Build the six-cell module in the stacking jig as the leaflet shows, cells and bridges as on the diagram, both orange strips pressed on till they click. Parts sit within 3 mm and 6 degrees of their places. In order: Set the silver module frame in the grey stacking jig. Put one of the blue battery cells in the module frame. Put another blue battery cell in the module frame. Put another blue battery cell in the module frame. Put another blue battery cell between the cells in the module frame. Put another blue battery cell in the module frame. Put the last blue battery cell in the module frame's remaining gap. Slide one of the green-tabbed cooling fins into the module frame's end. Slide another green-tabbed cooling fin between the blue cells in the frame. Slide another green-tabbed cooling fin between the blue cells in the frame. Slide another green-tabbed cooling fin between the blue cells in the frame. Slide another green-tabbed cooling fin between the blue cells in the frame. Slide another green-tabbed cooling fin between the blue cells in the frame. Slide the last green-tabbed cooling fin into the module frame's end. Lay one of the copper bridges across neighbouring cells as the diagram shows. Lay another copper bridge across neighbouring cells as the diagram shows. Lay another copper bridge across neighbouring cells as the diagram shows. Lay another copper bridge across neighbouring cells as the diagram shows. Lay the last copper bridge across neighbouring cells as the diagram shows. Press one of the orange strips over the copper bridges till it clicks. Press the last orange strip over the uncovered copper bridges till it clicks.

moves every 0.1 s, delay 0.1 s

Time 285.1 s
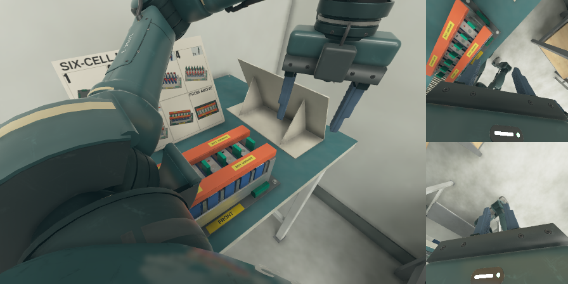C542 R609581215501600500511500401029e599527141 L538546313501600499591499459071e476513352 E555542

hold
hold
hold
hold
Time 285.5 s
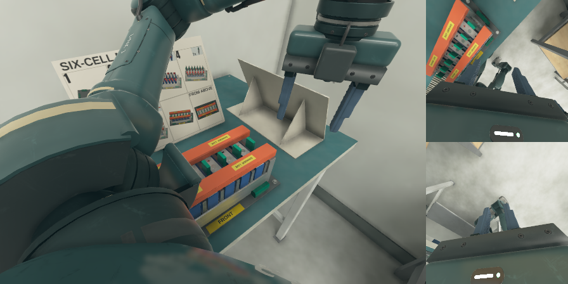C542 R609581215501600500511500401029e599527141 L538546313501600499591499459071e476513352 E555542

done
